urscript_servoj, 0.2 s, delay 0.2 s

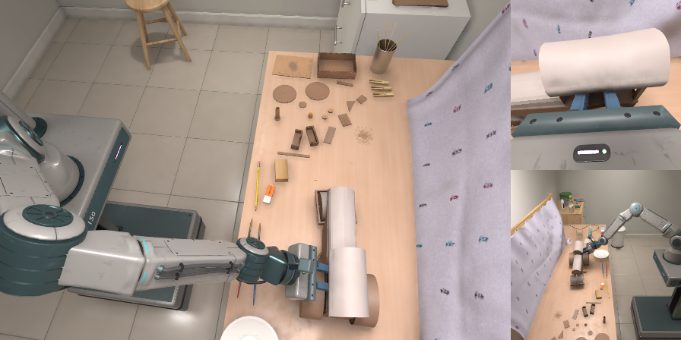R joints 41 64 38 92 1 -23 139, 789 -141 148, 87 1 -50, 1 -100 1, 23. Torso joints 548. Camera 660 -276 889, -11 47 -88, 99 14 -5
servoj([0.7071, 1.1199, 0.6646, 1.5995, 0.0118, -0.4070, 2.4319])
rq_move(201)
set_torso([0.548])

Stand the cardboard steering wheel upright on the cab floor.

servoj([0.7035, 1.1289, 0.6633, 1.5901, 0.0108, -0.4069, 2.4296])
rq_move(210)
